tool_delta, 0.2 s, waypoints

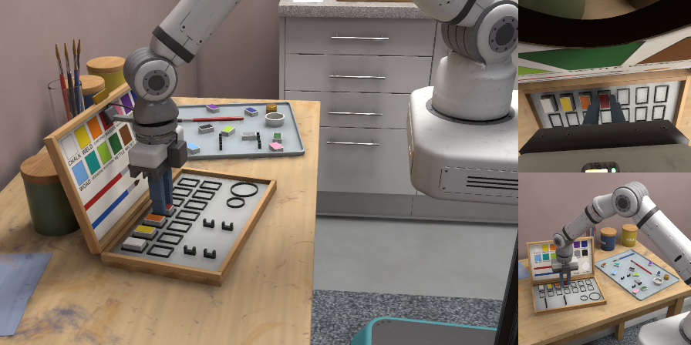R -166 531 915, 0 100 0, 29 0 96, 18. Base. Camera 562, 0 46 89, 100 1 0

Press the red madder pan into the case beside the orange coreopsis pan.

R499501514500500500482 B500500500
